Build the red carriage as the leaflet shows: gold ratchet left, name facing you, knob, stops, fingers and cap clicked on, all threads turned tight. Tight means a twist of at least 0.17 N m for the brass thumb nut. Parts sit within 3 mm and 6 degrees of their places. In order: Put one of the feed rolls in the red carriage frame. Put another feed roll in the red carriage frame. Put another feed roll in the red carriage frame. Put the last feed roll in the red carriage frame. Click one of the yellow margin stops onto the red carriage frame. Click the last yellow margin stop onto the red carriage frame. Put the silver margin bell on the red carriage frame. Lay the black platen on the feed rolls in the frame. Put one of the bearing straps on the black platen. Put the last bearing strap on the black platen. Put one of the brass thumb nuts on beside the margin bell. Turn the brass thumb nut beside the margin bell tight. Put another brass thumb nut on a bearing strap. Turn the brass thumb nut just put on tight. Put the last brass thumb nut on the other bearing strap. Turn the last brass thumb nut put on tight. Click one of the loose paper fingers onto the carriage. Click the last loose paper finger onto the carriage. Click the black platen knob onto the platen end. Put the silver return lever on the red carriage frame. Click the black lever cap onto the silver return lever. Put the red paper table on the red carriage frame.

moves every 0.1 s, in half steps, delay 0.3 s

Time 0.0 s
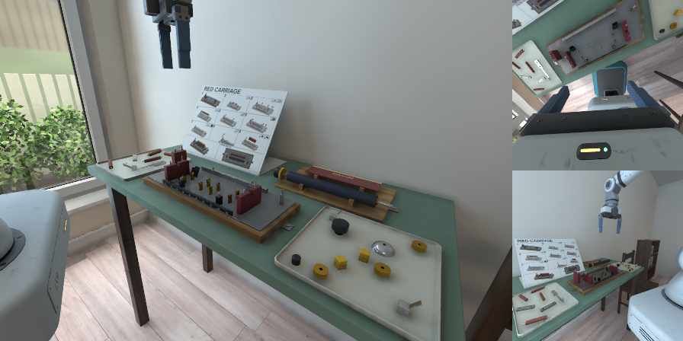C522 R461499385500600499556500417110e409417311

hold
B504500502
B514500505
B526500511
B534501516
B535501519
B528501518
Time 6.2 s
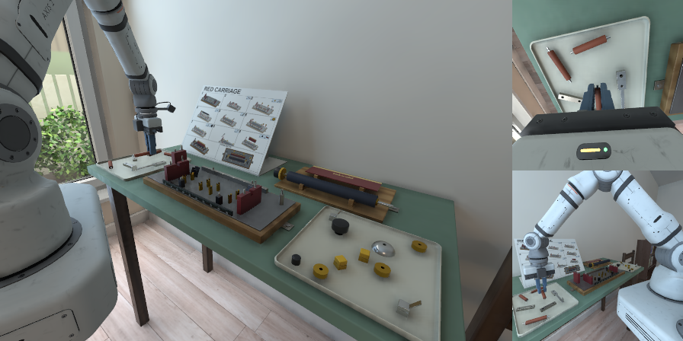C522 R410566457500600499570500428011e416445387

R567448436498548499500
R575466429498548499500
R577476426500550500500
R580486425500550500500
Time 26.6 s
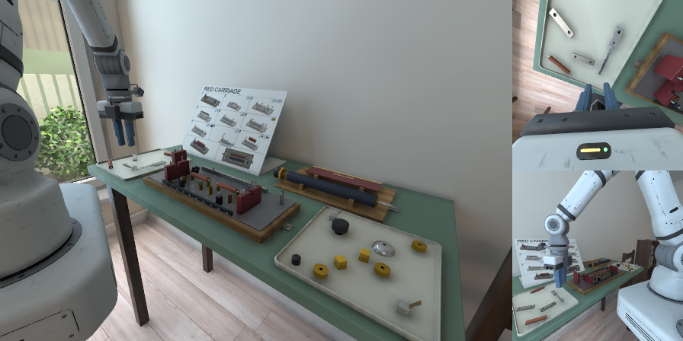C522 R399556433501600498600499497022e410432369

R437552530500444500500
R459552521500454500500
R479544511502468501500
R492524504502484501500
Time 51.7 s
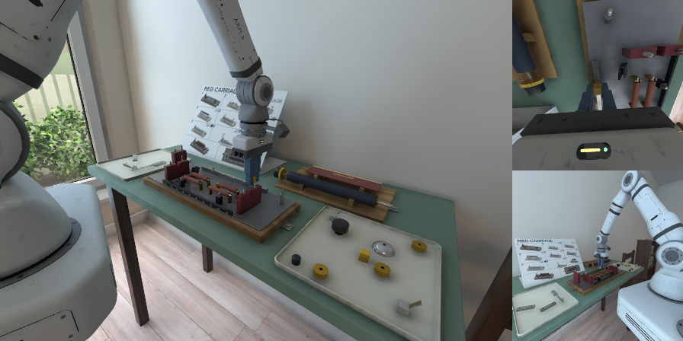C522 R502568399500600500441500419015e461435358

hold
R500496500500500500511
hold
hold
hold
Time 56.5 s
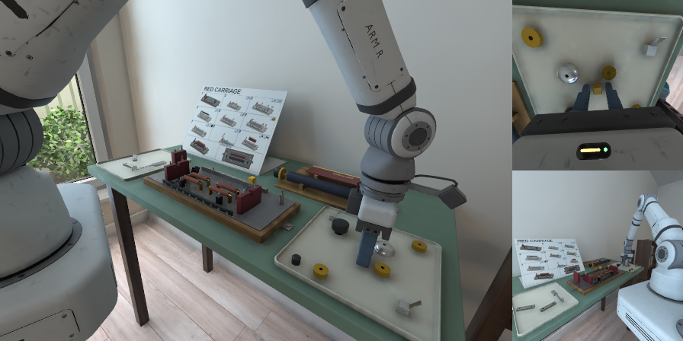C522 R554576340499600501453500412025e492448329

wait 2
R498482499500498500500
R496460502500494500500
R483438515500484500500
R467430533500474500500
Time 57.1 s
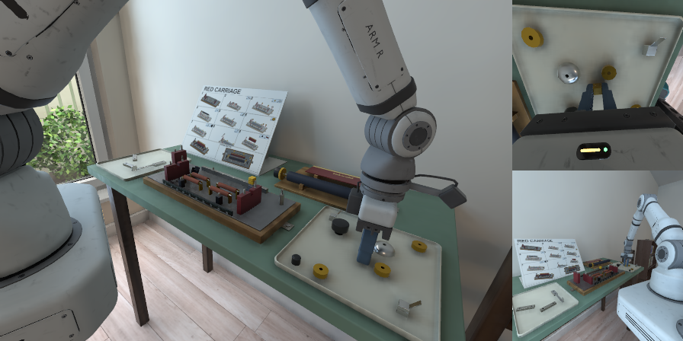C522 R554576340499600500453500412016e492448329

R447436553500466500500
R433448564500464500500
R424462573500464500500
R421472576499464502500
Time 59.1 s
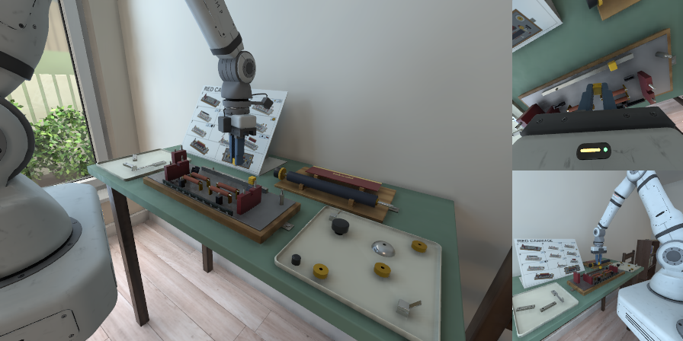C522 R485557408500600499565499424016e448429357

R458530541500478500500
R480532520500488500500
R495522506
hold
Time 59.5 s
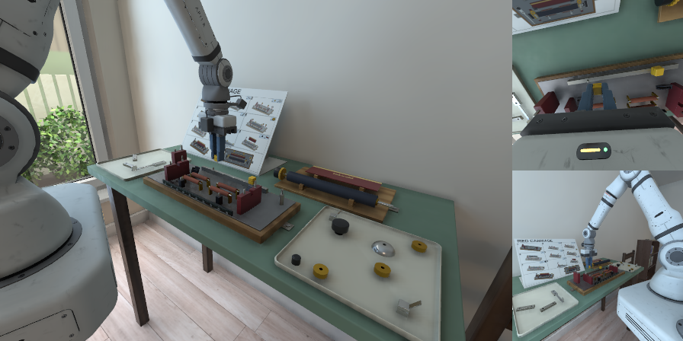C522 R473560420500600499579500438016e445433366

hold
hold
hold
R500504497
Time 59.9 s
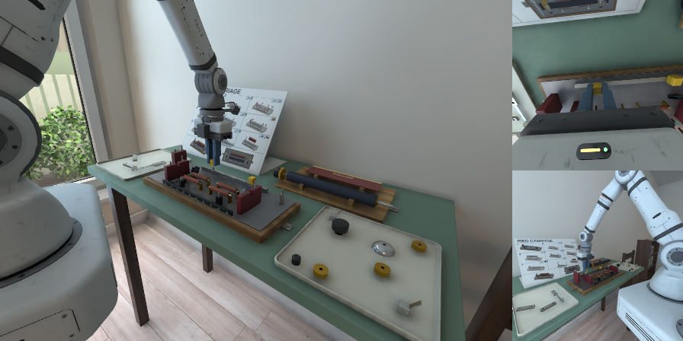C522 R472564422500600499581500441016e446434368

R498508496500498500500
hold
R498504499
R500506500
R500510500
hold
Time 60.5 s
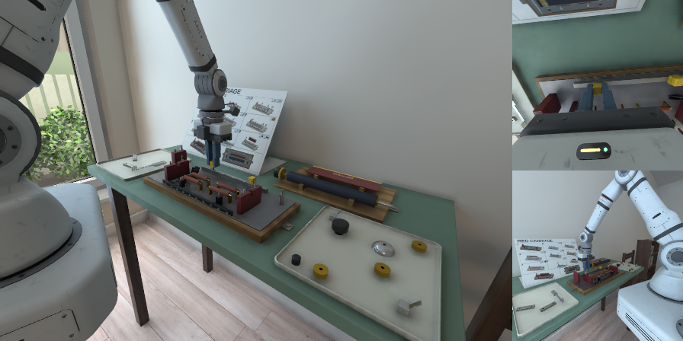C522 R472565421500600499581500441016e446434368

hold
hold
R500510500
R500520500
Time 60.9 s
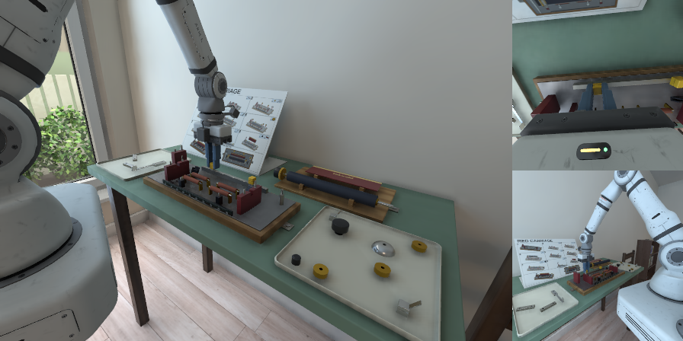C522 R472567421500600499581500441016e446435369

R500526500
R500528500
R500530500
hold
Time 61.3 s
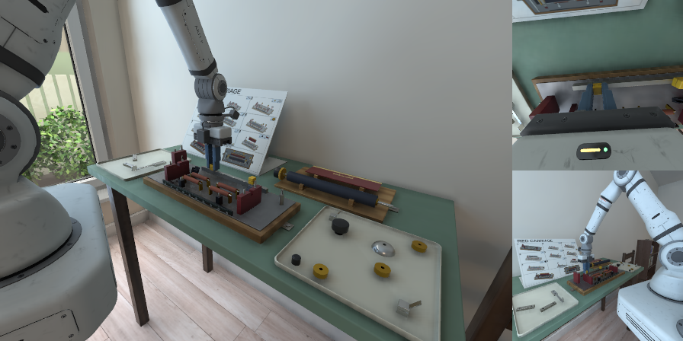C522 R472568421500600499581500441016e447436370

hold
R500522500
R500514500
R500504500
R500498500
R500496500
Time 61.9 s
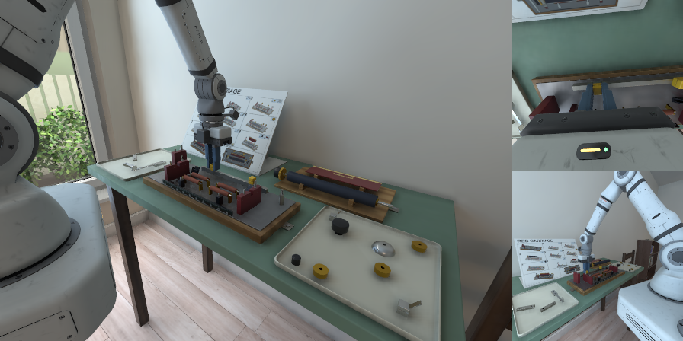C522 R472568421500600499581500441016e447436370

hold
hold
R500496500500500500511
hold
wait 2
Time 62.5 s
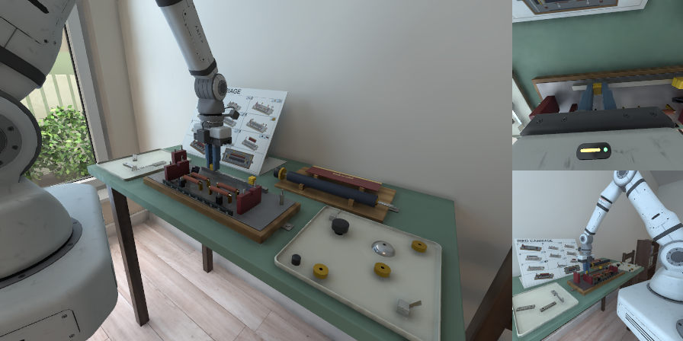C522 R472568421499600499581500441016e446435370

hold
hold
R501482498500502500500
R506464495500504500500
R527452478500510500500
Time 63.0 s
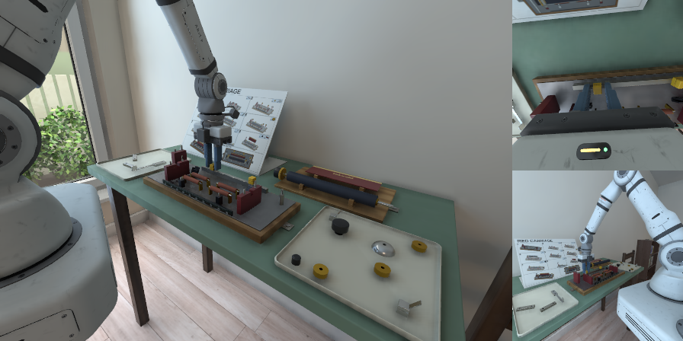C522 R472567421500600499581500441027e446435369

R550456461500518500506
R574466443500524500500
R583476435500526500511
R589484430500526500500
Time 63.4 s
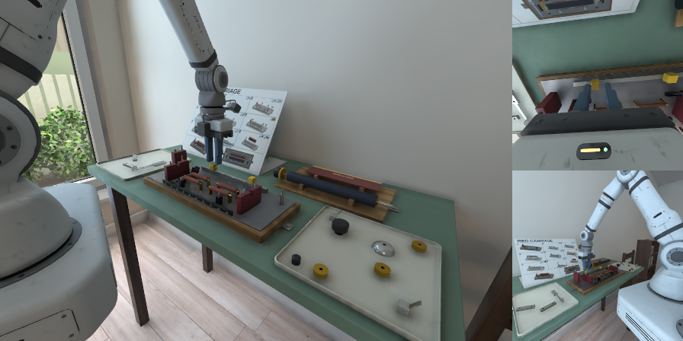C522 R475560419500600499578500438027e446431363

R591488431500526500504
R591492431498526499500
R589494430498526499505
R589496430498528499500
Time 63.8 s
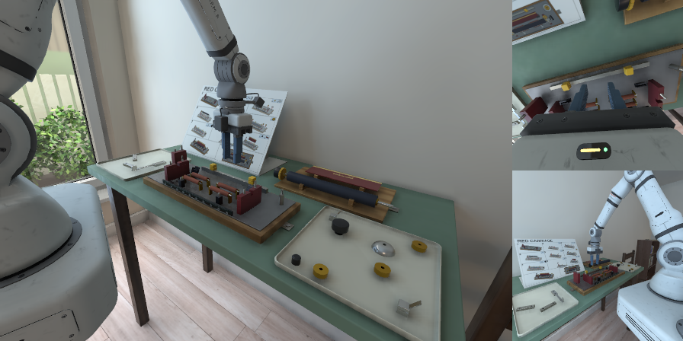C522 R492556406499600500566501425041e452430354

R590498428500528500505
R591498431498526499500
R591500431498526499504
R591502431498526499500
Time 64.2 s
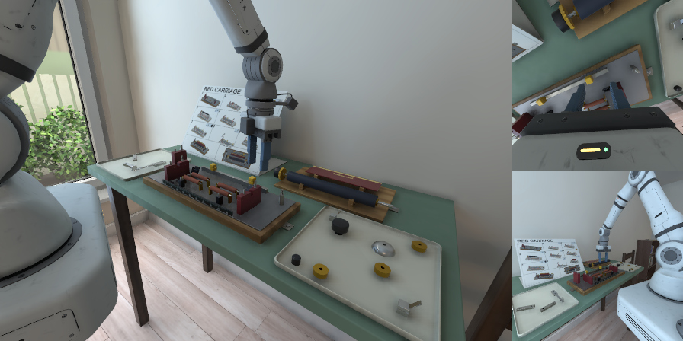C522 R510555392499600500550500414051e460430348

R590504428500526500500
R589506430500526500500
R589506430498526499500
R589510430498528499500
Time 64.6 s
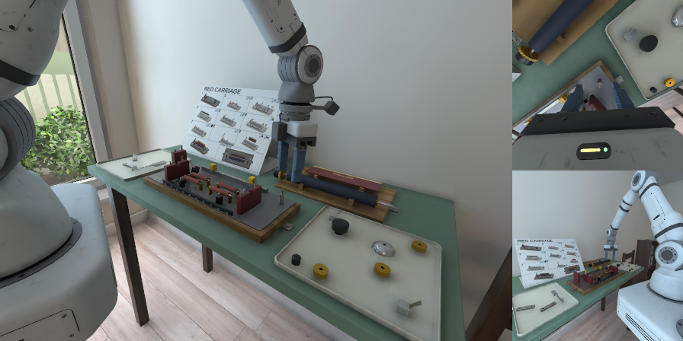C522 R528555377499600500534500406056e469434343

R589514430498528499500
R590520433501526498500
R586528435501526498500
R579540440498526499500
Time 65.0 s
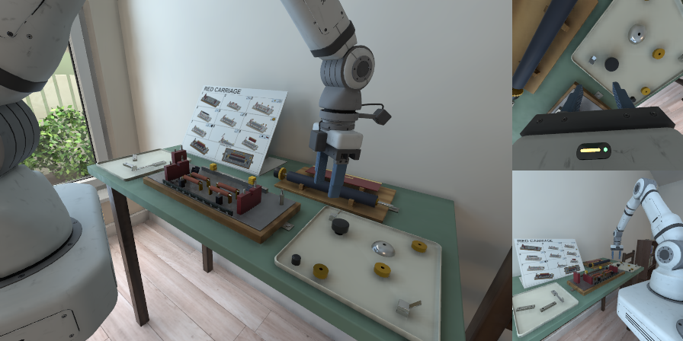C522 R546556363498600500515500401056e480439338

R569550447498524499500
R547552465498518499500
R522544481501512498500
R506526495
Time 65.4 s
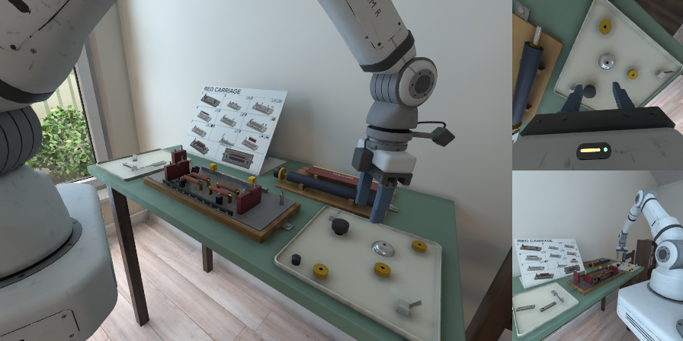C522 R564564349499600500495500400056e492449333

R501510498500502500500
hold
hold
hold
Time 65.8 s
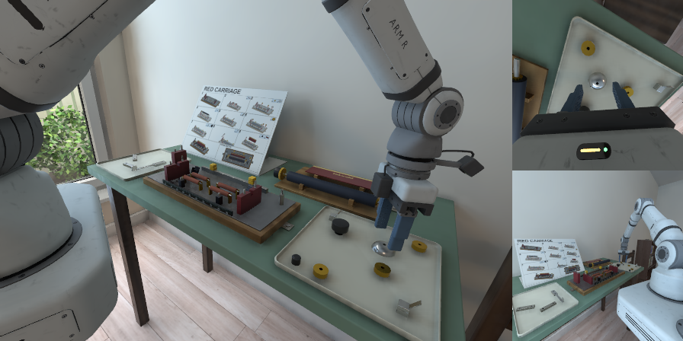C522 R567571347499600500490500401056e496453332

hold
R499512502
R499524502
R499532502
R500528500
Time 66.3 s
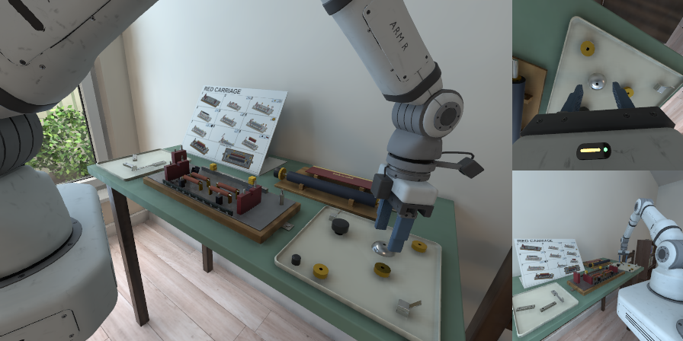C522 R567571347499600500490500401056e496453332

hold
R500506500
hold
R500500500500500497482
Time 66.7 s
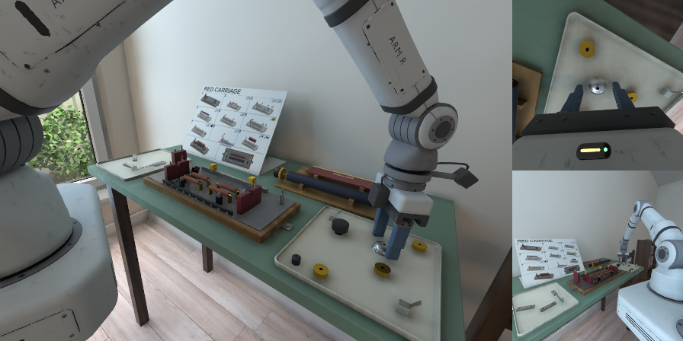C522 R567577347498600500490500401056e499456333

hold
R498498499500500500500
hold
R500500500
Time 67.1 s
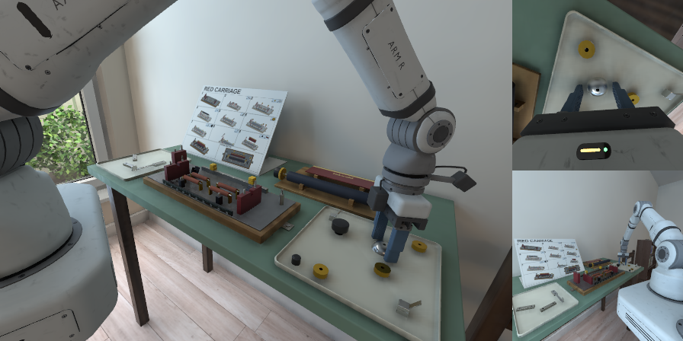C522 R567577347500600500490500401052e498456333

hold
hold
hold
R500484500
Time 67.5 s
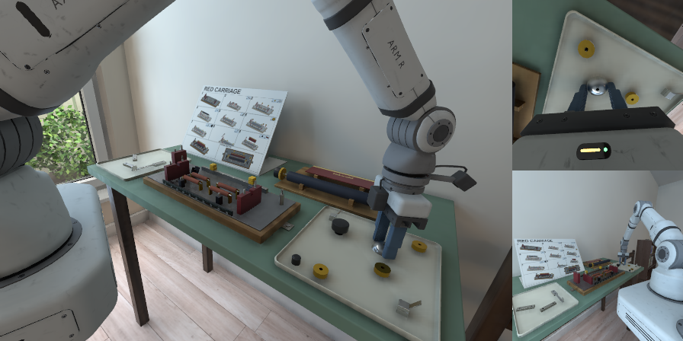C522 R567577347499600500490500401039e498456333

R499462502
R490434507500496500500
R481432511500492500500
R485456509
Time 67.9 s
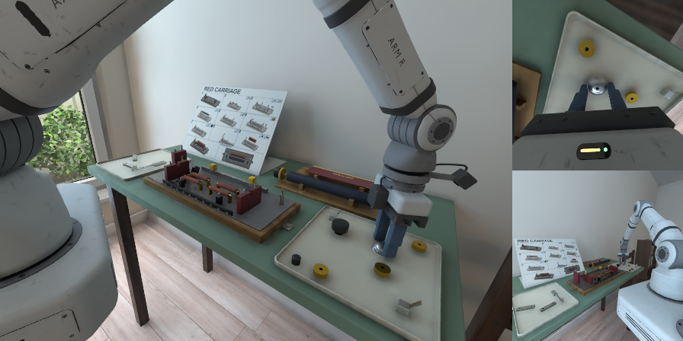C522 R567573347499600500490500401038e497454333

hold
hold
R509506495500502500514
R517514491500504500518
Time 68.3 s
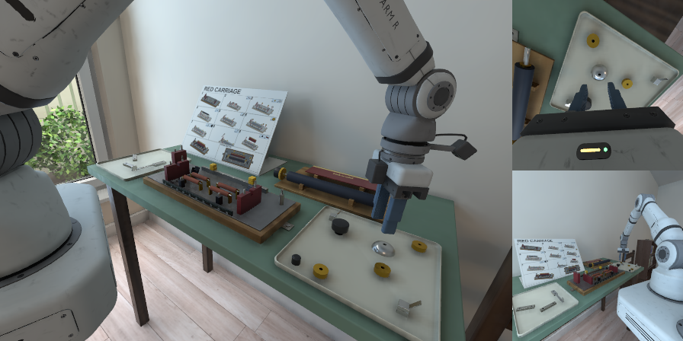C522 R564564349499600500493500400038e492449333

R517530491500506500500
R509538495500506500500
R501526498
hold
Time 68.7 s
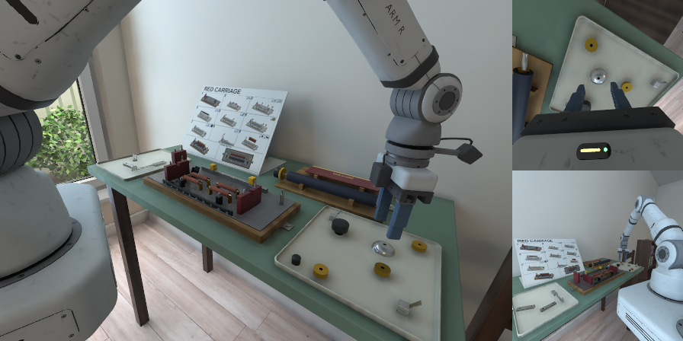C522 R567567347499600500491500400056e495451332

R500502500
R500500500
hold
R500506500
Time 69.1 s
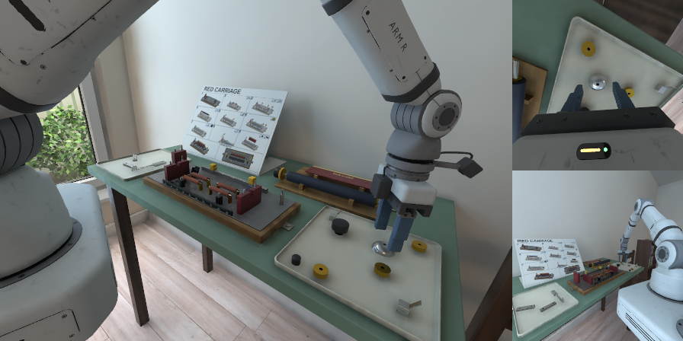C522 R567571347499600500489500401056e496453333

R498518499
R498530499
R500530500
R499522502
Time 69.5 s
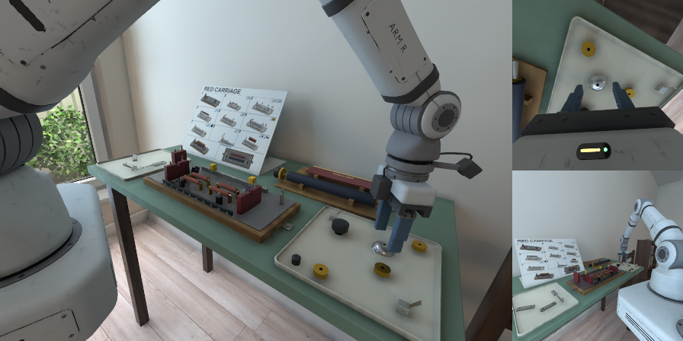C522 R567573347499600500489500401056e497454333

R499510502
R500502500
hold
hold
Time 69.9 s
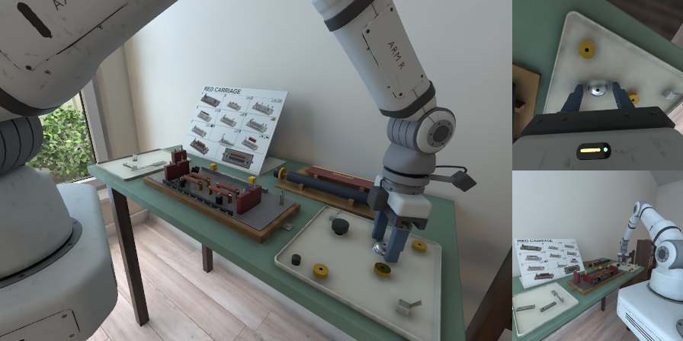C522 R567577347499600500489500401056e499456333

hold
R498500499500502500483
hold
hold
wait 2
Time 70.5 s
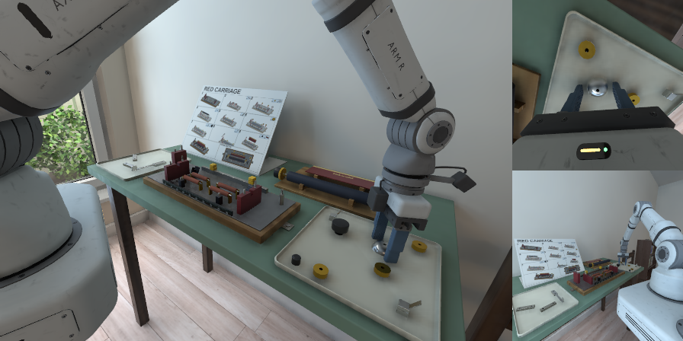C522 R567577347499600500489500401047e499456333

R500500500
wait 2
R500482500500498500500
R498462503
R488434509500494500500
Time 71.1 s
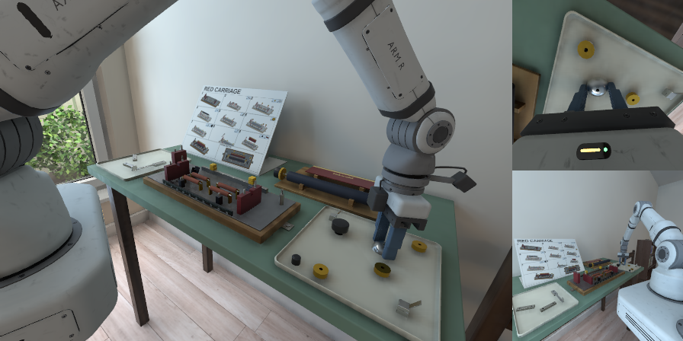C522 R567577347499600500489500401040e499456333

R474422518500492500500
R453422532500488500500
R433436544500488500500
R417456555499488502500
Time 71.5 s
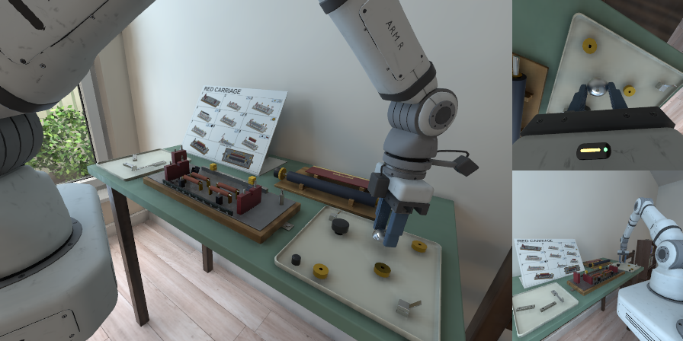C522 R565566349499600500492500400040e493450333

R412472559500488500500
R408488560502486501500
R407496562502488501500
R407500562499488502500
